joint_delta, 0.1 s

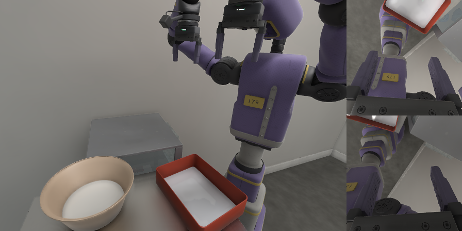R joints 168 64 -120 111 132 -114 48, 229 -238 445, 0 0 -100, 2 -100 0, 68. L joints 145 -6 -112 53 146 -103 55, 323 -53 471, 0 0 -100, 0 -100 0, 68. Torso joints 418. Camera 724 60 486, -76 -52 -39, -57 82 4

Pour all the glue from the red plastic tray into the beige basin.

R452490516489471519461500 L498500499500499501499500
